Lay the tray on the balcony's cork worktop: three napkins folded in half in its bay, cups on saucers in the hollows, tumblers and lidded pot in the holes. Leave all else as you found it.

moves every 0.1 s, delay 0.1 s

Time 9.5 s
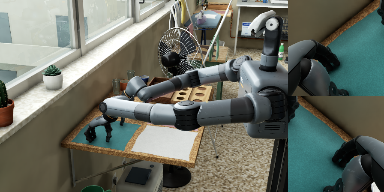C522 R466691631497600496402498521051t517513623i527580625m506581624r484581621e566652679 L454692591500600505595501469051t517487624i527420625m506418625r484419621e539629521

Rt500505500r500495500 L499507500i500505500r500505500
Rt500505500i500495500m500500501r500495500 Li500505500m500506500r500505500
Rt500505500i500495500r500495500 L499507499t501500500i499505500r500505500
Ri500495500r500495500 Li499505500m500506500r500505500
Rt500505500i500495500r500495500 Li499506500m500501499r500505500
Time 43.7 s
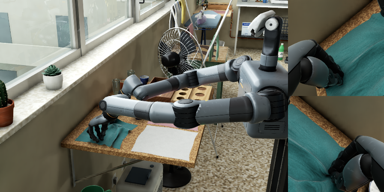C522 R463690632499600497402500522000t515544619i524550624m506561621r487555621e564652677 L454692593500600503595501469001t516458625i524448625m506432624r487449621e539628523

Rt505521490i498480491m500497500r500497500 Lt506465481i498522490m500510497r500498500
Rt506517492m500497500 Li498522489
Rt507518492i499483491m500496500r500497500 Lt508473485i498520490m500504498r500501500
Rt507518492m500496499r500497500 Lt508475487m500505498
hold
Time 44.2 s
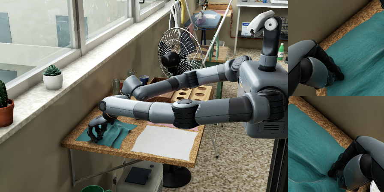C522 R463691632500600497402501522000t513549618i523544623m506559622r487551621e564652677 L454693593500600503595501469000t512447620i523454623m506437623r487448621e539629523

Rt508518491m500496498
Rt508518491r500499500
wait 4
R500500500
R500499500 L500500499
R500497500 L500498499
R500495500 L500495500
R500493500 L500493501
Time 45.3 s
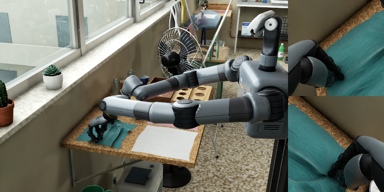C522 R463690632500600497402501521000t513550618i523543622m506559622r487549621e564651677 L454693593500600503595500469000t512447620i523454623m506437623r487449621e539628523

R500492500r500499500 L500492501
R500493500 L500492500
R500493500 L501493500
R500493500 L501493500
R500493500 L500493500t507485491i499510494m500504499
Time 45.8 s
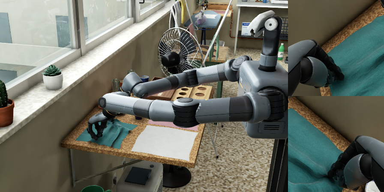C522 R462686632500600497402500521000t513550618i523543622m506559622r487549621e563650677 L454689593500600503595500469000t512447620i523454623m506437623r487449621e539626522

R501493500i499488493r500503500 L500493500t506493496i500505496m500501500
R501493500t506512494i499493496m500498499 L500493500t505500500i500500498m500499501
R500493500t504505498i500498499m500500501 L500492500t503507503i500495500m500497501
R500493500t503497501i500501501m500502501 L500493500i500495501
R500494500t502489504i501507503m500502502 L500494500i500496502
